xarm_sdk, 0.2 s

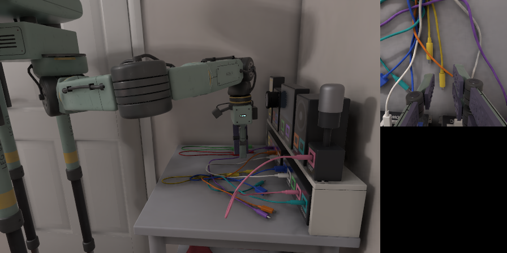R 714 102 77, 4 1 -100, -9 100 0, 24. Base. Camera 659 -620 350, -14 96 -26, 99 13 -4
arm.set_servo_cartesian([713.6, 102.4, 77.1, 179.9, 2.4, -175.0])
arm.set_gripper_position(170)
base.move(0.0, 0.0, 0.0)

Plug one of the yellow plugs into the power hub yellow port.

arm.set_servo_cartesian([693.7, 102.7, 49.8, 180.0, 0.9, -174.0])
arm.set_gripper_position(105)
base.move(0.1, 0.0, 0.0)
